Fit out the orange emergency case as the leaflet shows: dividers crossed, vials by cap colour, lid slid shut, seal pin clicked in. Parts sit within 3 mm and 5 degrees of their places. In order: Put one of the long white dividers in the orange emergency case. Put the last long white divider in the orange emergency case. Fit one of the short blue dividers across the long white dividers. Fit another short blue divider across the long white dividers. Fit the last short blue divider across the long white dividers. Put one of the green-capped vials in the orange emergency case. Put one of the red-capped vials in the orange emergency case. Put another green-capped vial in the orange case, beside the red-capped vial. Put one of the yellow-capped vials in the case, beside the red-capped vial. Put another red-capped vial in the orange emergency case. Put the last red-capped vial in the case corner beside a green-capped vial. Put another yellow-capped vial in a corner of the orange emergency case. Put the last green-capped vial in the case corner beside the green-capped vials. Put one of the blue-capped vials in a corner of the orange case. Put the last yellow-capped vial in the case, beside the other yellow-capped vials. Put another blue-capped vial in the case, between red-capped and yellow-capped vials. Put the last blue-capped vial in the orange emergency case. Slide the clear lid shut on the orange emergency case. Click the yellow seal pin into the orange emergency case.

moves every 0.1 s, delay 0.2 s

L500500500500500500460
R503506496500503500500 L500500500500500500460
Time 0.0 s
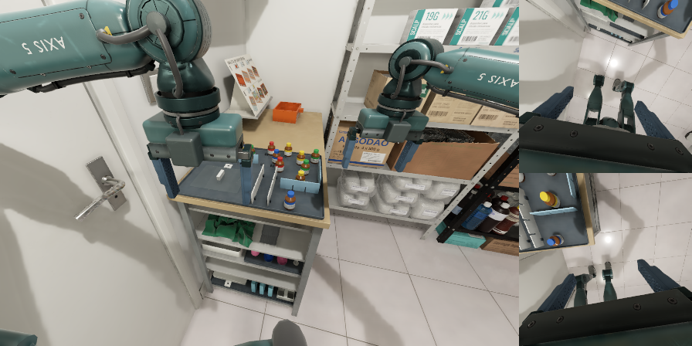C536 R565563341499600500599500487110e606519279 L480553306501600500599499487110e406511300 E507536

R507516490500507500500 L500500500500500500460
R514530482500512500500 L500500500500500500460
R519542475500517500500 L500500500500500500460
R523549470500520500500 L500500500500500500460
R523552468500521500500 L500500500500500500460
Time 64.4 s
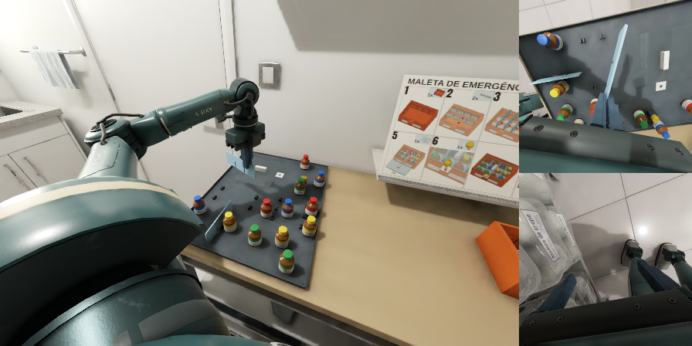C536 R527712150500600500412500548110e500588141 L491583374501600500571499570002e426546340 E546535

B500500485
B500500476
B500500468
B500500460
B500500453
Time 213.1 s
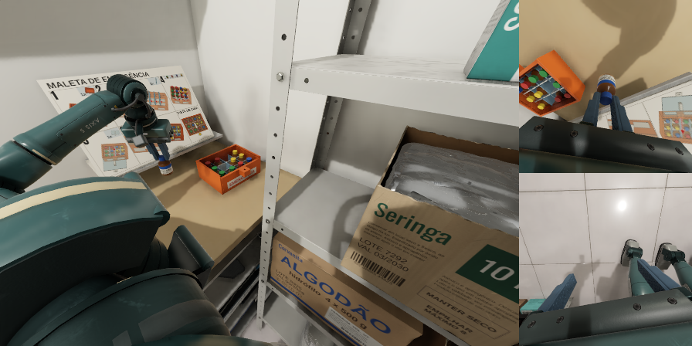C536 R527713150500600500412500548110e501588141 L429578384495596528401499487020e394549307 E546535

L543500545501480500500
L541500546500480500500
L539500548500480500500
L537500549501480500500
L534502547501480500500
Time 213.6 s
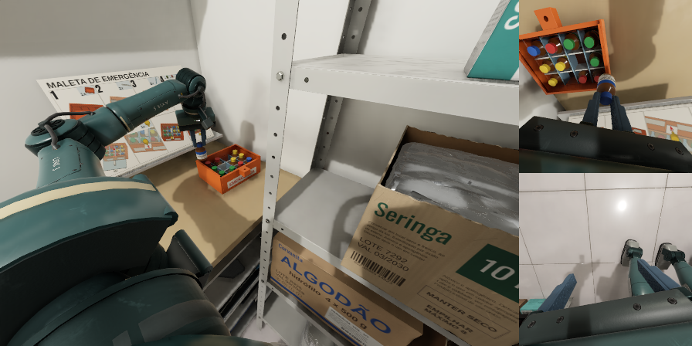C536 R527713150500600500412500548110e501588141 L453578410484596523414498449020e417541334 E546535

L531504543501482500500e564490528
L523508532501486500500
L514513521501491500500
L505513510
L501506504
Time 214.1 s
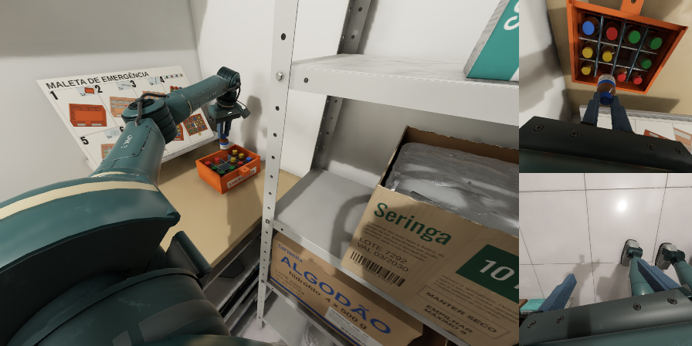C536 R527713150500600500412500548110e501588141 L466583426479596519429498429020e446538348 E546535

hold
hold
L498509499500499499500
L496520499
L496528499
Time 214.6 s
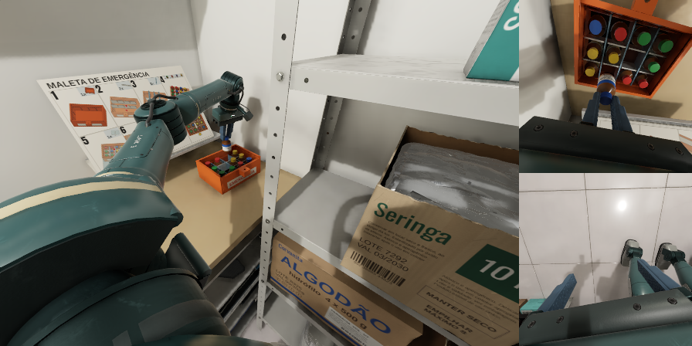C536 R527713150500600500412500548110e501588141 L466584427480596519430499429020e447539348 E546535

L498531500
L500530500
L500527500
L501522500
L500517500
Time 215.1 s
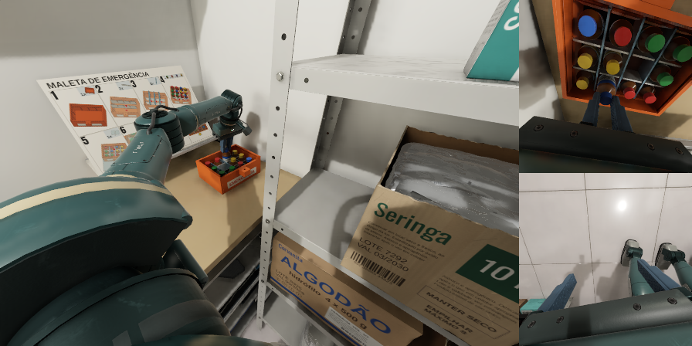C536 R527713150500600500412500548110e501588141 L465600427480596519430499428020e446545348 E546535

L500509500
hold
hold
L500502500499500500510
L500502500500500500507
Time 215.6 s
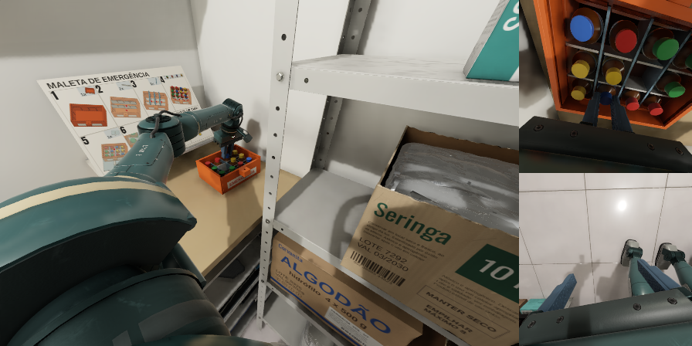C536 R527713150500600500412500548110e501588141 L465604427480596519430499429021e446546348 E546535

L500501500500500500500
hold
L500492499
L500480499
L496469491499500499500
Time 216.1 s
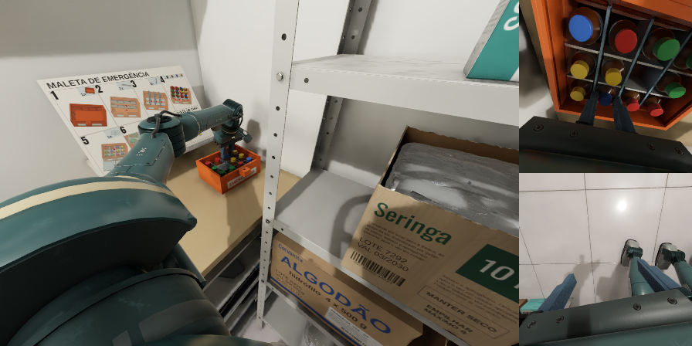C536 R527713150500600500412500548110e501588141 L465603427480596519430499429027e446546348 E546535

L491462478498501498500
L484467463498502497500
L479481451497502496500
L476494443495502496500
L475500441494503496500
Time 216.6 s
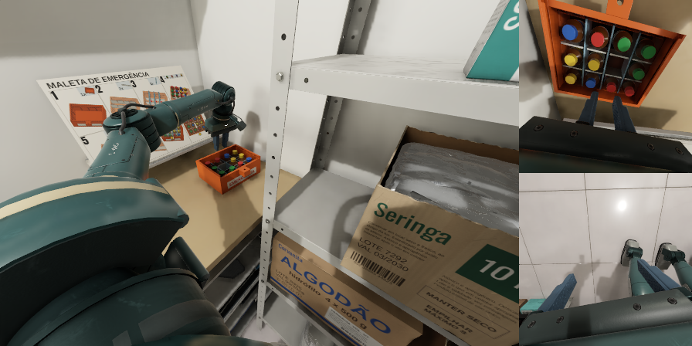C536 R527713150500600500412500548110e501588141 L459588413484597517428500430027e427542341 E546535

L476501440494503495500
L476501440494503495500
Re500500500 L476501440494503495500e460506455
L476501440494503495500e464508453
L476501441494503495500e468508450
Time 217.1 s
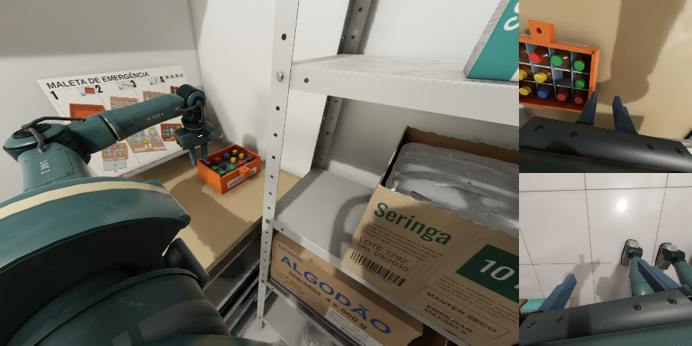C536 R527713150500600500412500548110e501588141 L446588382492599510425500434027e402543320 E546535

L476501443495503496500e474507451
L481501451495503496500e479507454
L485501462496502497500e487503465
L491500477497501498500e493497479
L496500490e498496492
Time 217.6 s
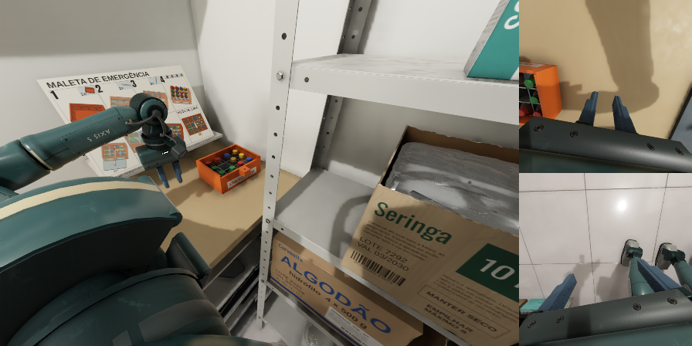C536 R527713150500600500412500548110e501588141 L435588356500600503422501438027e390547297 E546535

hold
hold
L500501500
B500500502
B500500508
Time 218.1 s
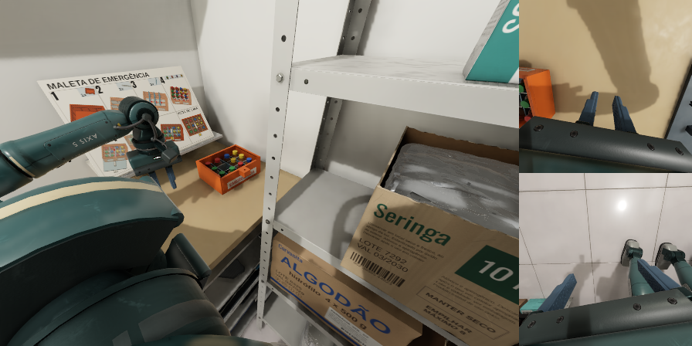C536 R527713150500600500412500548110e501588142 L434589354500600501421501438027e389546295 E546535

B500500517
B500500527
B500500536
B500500544
B500500552
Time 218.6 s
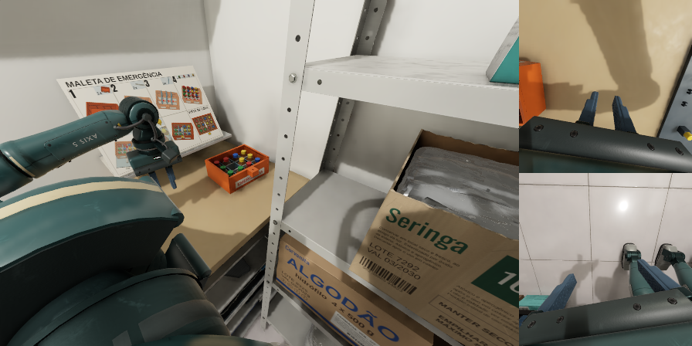C536 R527713150500600500412500548110e500588141 L434589354500600501421501438027e390546296 E546535

B500500559
B500500565
B500500571
B500500576
B500500579
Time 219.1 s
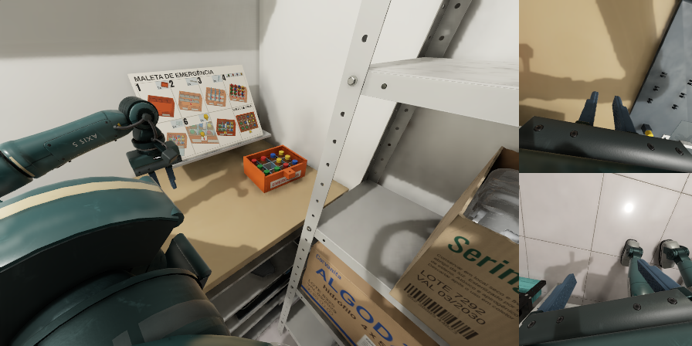C536 R527713150500600500412500548110e499588141 L434589354500600501421501438027e391546297 E546535

B500500582
B500500584
B500500585
B500500585
B500500583
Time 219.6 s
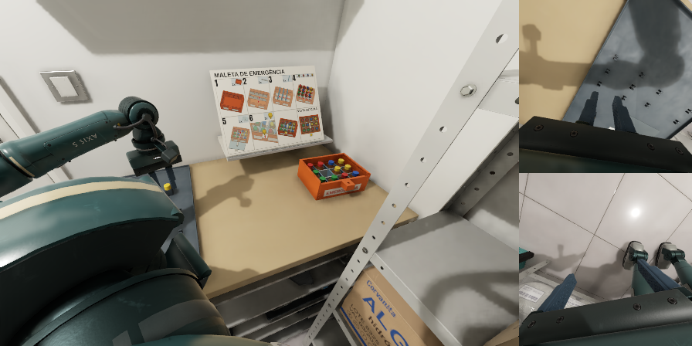C536 R527713150500600500412500548110e501588141 L434589354500600501421501438027e389546294 E546535

B500500581
B500500577
B500500573
B500500567
B500500562
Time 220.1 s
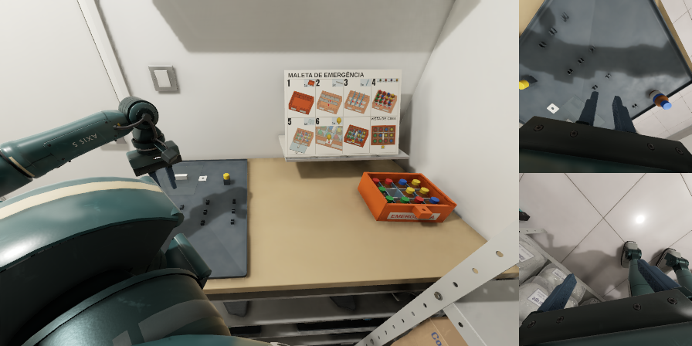C536 R527713150500600500412500548110e501588141 L434589354500600501421501438027e389546294 E546535

B500500555
B500500547
B500500538
B500500530
B500500521
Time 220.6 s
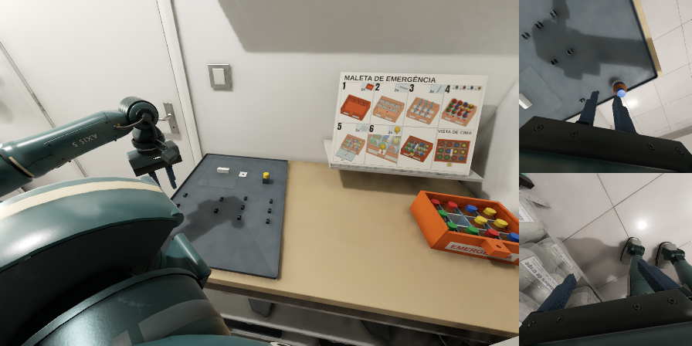C536 R527713150500600500412500548110e501588141 L434589354500600501421501438027e389546294 E546535

B500500512
hold
hold
hold
hold
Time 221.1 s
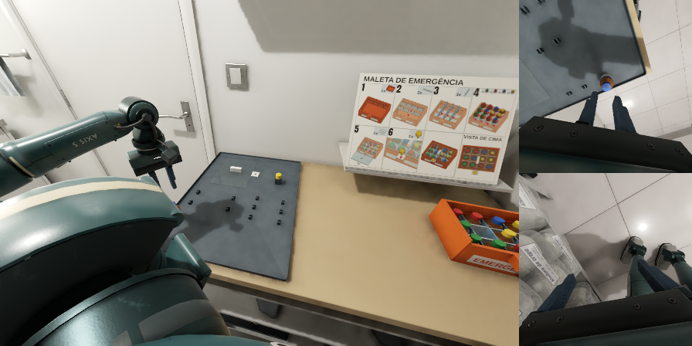C536 R527713150500600500412500548110e501588141 L434589354500600501421501438027e389546294 E546535

L499512499500500500509
L498524499
L498530499
L499529499e500502498
L499525500e500503499
L500520500500500500500e500502500
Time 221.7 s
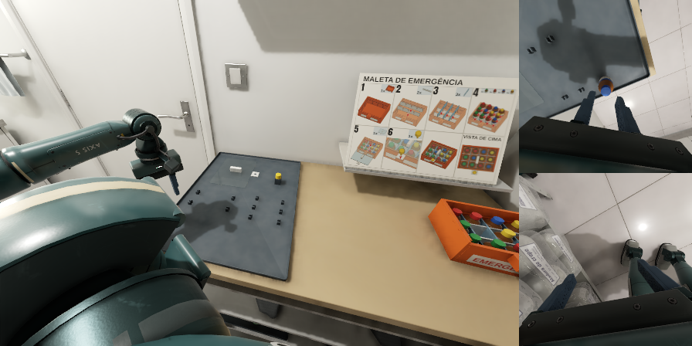C536 R527713150500600500412500548110e501588141 L434598353500600501422501438036e388546293 E546535

L500512500
hold
hold
hold
L500500500500500500464
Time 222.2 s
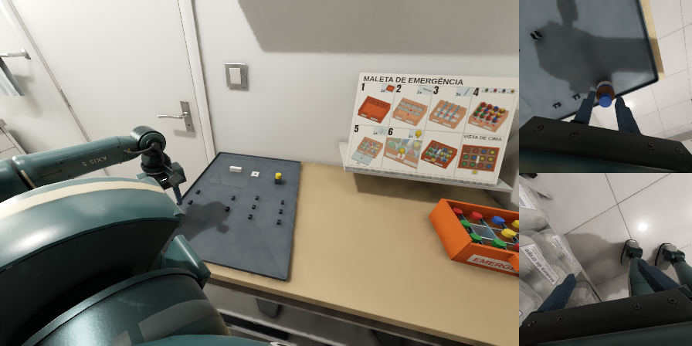C536 R527713150500600500412500548110e501588141 L433605353500600501422501438036e388546293 E546535

hold
hold
hold
hold
hold
L500493500
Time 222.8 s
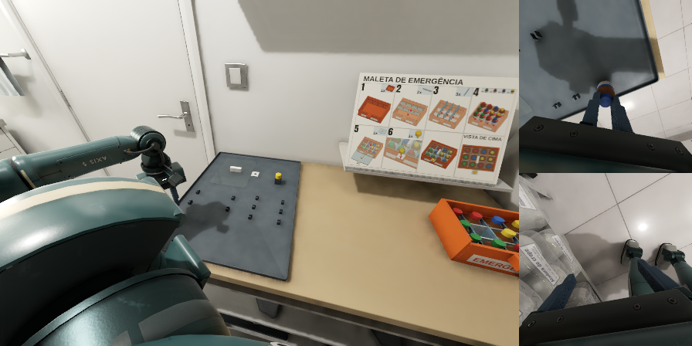C536 R527713150500600500412500548110e501588141 L433605353500600501422501438020e388546293 E546535

L500480500
L501464501
L502450502e502499507
L510447510e505491520
L523456522e513491538
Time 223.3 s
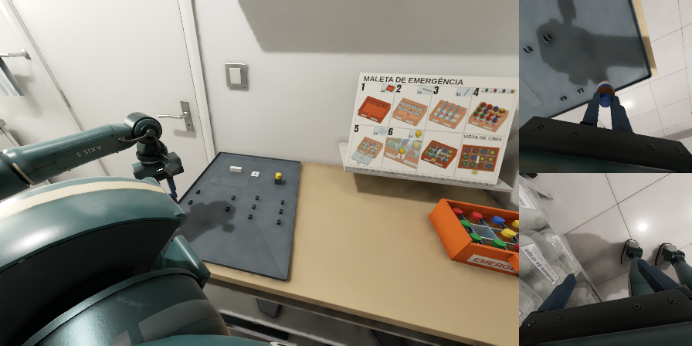C536 R527713150500600500412500548110e501588141 L434591354500600501421501438020e389545294 E546535

L535471534e521495552
L542487542
L545497545500501500500
L546500545
L546500546
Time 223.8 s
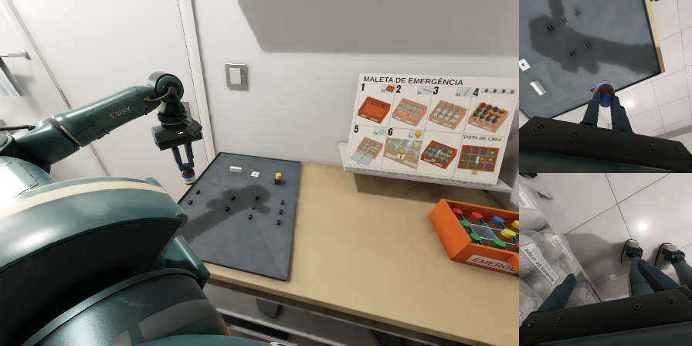C536 R527713150500600500412500548110e501588141 L451578371500600500421500439020e401542318 E546535

L546501546
L545501546
L545501546501501500500
L545500546e559496530
L544500545e563493526
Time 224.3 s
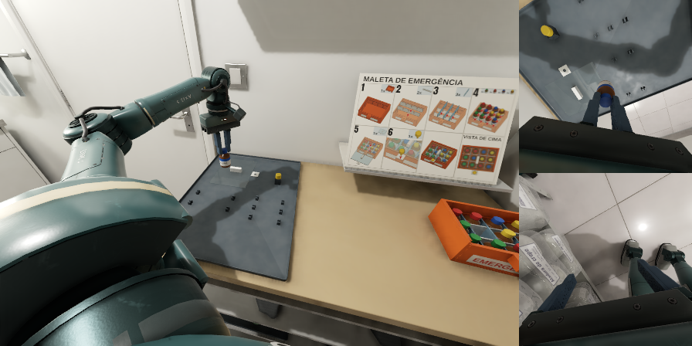C536 R527713150500600500412500548110e501588141 L475578394501600499421500439020e427542340 E546535

L538500539e558491518
L529501530e549493511
L517500519e533497506
L506499509e514499502
hold
